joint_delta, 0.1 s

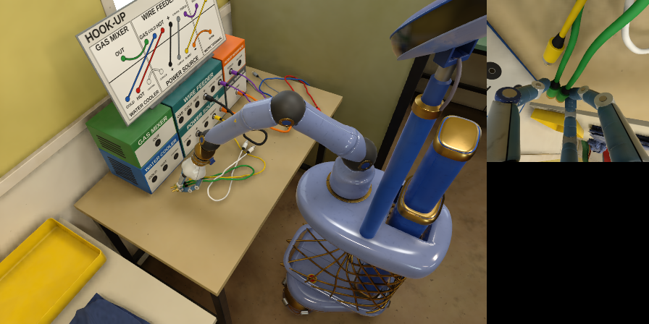R joints -42 41 -24 98 -112 -28 12, 589 301 870, 35 38 -86, -74 67 0, 20, tips 0 -38 148, 7 5 145, -3 7 144. Torso joints 500. Base. Camera -36 810 1911, 36 -53 -76, -85 -52 -4

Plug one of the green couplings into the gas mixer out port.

R495495495502494498507503t500539482i471476465m526477467
